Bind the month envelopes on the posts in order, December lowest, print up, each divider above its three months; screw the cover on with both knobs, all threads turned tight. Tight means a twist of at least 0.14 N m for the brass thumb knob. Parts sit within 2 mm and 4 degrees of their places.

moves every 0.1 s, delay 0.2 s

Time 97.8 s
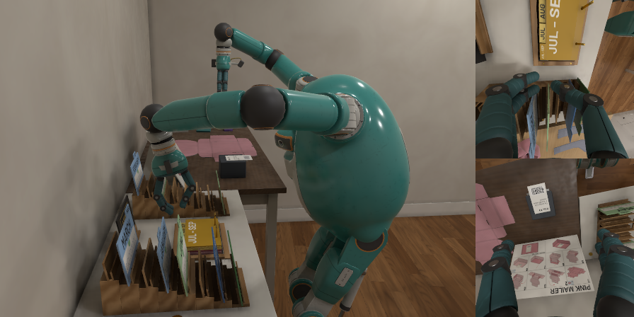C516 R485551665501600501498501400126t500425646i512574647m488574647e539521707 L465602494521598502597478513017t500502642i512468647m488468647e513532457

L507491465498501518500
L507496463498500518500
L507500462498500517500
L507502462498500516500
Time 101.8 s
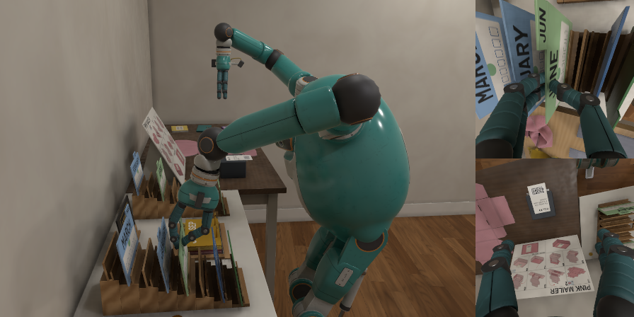C516 R485551665501600501498501400126t500425646i512574647m488574647e539521707 L472608458472596497595528511000t500499642i512486650m488486650e555525441

L490479530501500487500
L491493533502500483500e455504511
L492502535502500481500
L493505535502500482500
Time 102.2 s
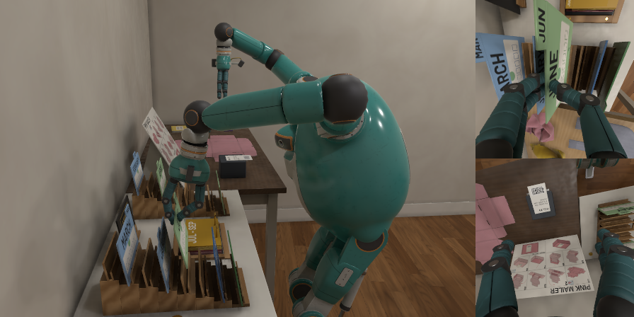C516 R485551665500600501498501400126t500425646i512574647m488574647e539520707 L468597466483599498598517511000t500499642i512486650m488486650e547526442

L494508534502500481500
L494509533502500481500
L494509534502500482500
L494510534501500482500
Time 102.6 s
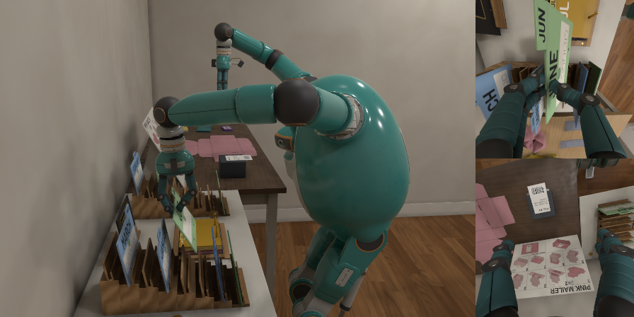C516 R485551665500600501498501400126t500425646i512574647m488574647e539521707 L466598481511599501599488512000t500499642i512486650m488486650e526529449

L494512533501500481500
L494514532502500481500e462516537
L494515532502499482500
L494516531502500482500
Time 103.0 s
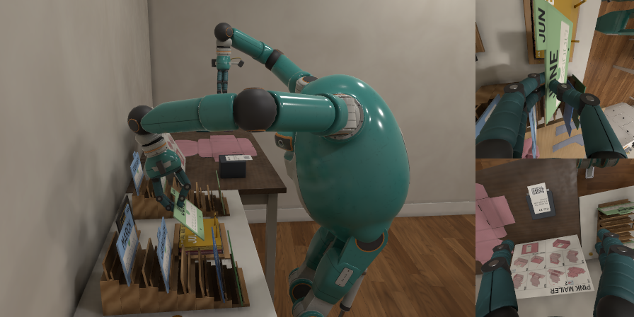C516 R485551665500600501498501400126t500425646i512574647m488574647e539521707 L463603496539592504591461511000t500499642i512486650m488486650e507535462

L495520529502500482500
L495522528502500483500
L496520524501500489500
L497516519500500495500
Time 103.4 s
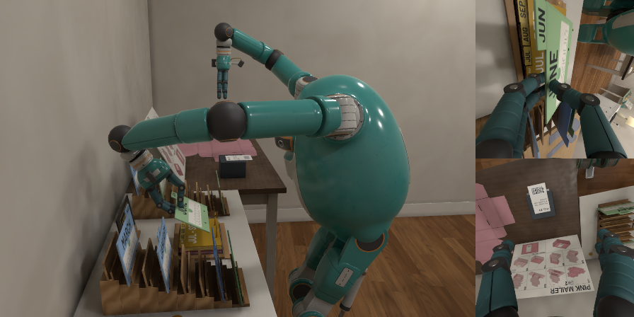C516 R485551665500600501498501400126t500425646i512574647m488574647e539521707 L461609510563578507577437510000t500499642i512486650m488486650e493546481

L499509510
hold
hold
hold
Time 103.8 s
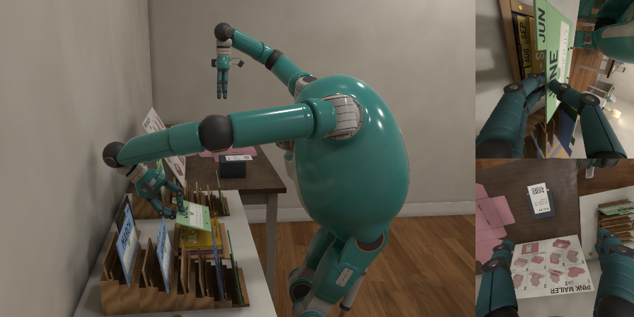C516 R485551665500600501498501400126t500425646i512574647m488574647e539521707 L460616518571570508569429509000t500499642i512486650m488486650e488554493

hold
L503496501
L507493501501500500500
L511494501
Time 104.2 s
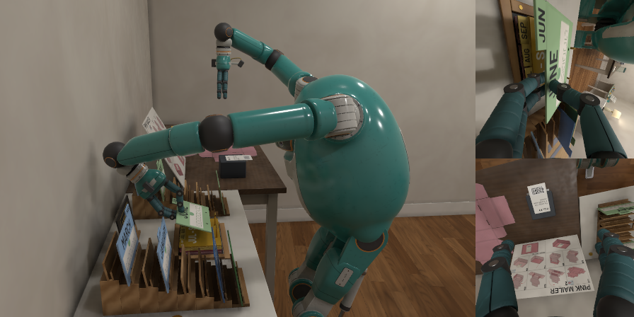C516 R485551665500600501498501400126t500425646i512574647m488574647e539521707 L460616518571570508570429509000t500499642i512486650m488486650e488554493

L513498501
L512500501500500499500
L509502502
L505504501
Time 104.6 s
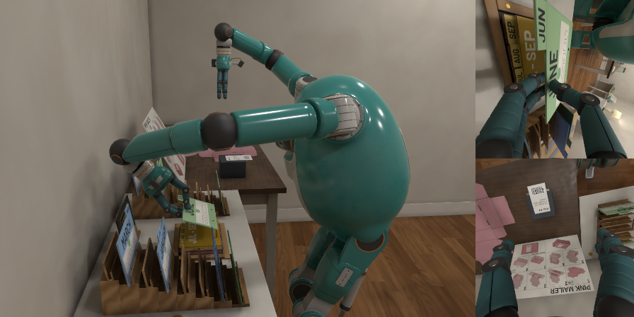C516 R485551665500600501498501400126t500425646i512574647m488574647e539521707 L465614518571570508570429509000t500499642i512486650m488486650e490552487

L502506500
L500507500
L499507500
L499508500
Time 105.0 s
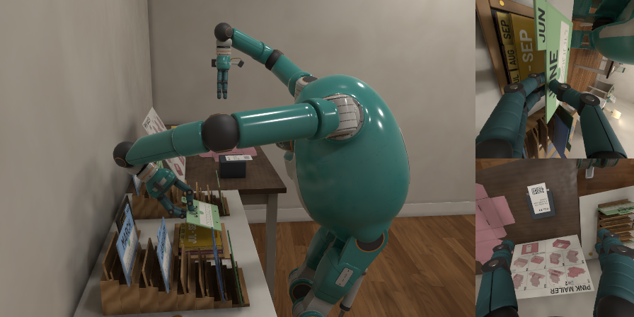C516 R485551665500600501498501400126t500425646i512574647m488574647e539521707 L467616519571570508569428509000t500499642i512486650m488486650e490552485

L499508500
L500505500
hold
hold
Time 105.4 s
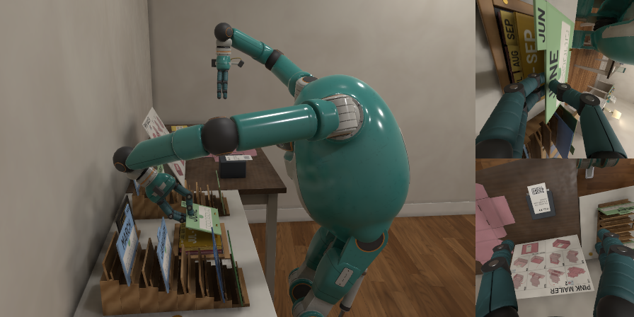C516 R485551665500600501498501400126t500425646i512574647m488574647e539521707 L467619519571570508569428509000t500499642i512486650m488486650e490554486

hold
hold
L500506500
L500512500
L500514500
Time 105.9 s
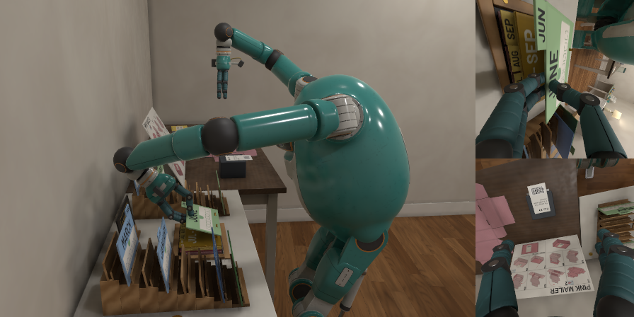C516 R485551665500600501498501400126t500425646i512574647m488574647e539521707 L467620519571570508569428509000t500499642i512486650m488486650e490554486

L499512500
L499507500
hold
L500500500
